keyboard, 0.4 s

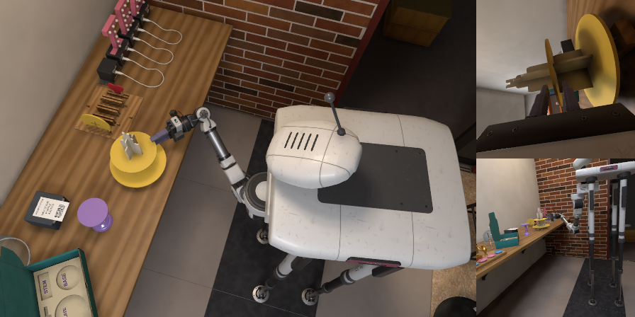R -273 1365 719, -83 1 -56, 1 100 1, 26. Base. Camera 2317, 4 90 43, 100 -5 0

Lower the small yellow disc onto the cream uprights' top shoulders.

> d11 r4 w24 i11 q1 l4
